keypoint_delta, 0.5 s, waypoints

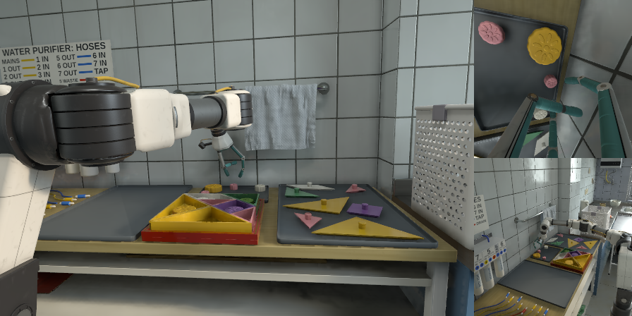R -32 262 1207, 19 93 32, 49 -37 79, 69, tips 0 53 155, 31 18 200, -29 17 199. Base. Camera 324, -1 15 99, 100 4 0

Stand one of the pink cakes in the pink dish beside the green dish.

R499539500498501496503498503t500500500i500501500m500500500 B500500500
